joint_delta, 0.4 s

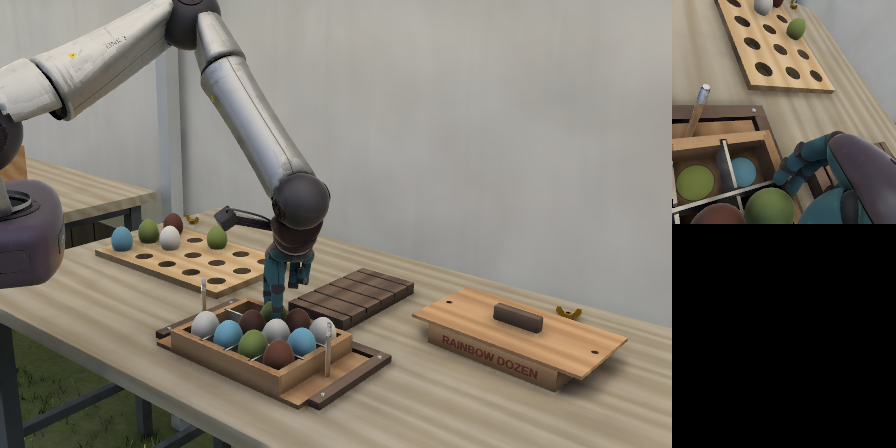R joints -20 65 -50 104 88 81 -150, 462 -13 56, -7 1 -100, 24 97 -1, 46, tips 15 16 124, 24 77 126, 7 77 126, -10 42 59, -22 41 53. Torso joints 736. Base. Camera 153 -1003 515, 37 88 -29, 93 -37 3

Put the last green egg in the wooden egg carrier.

R473455482519475502529499t500500500i499500500m500500500r500499505l501499505 B500500500
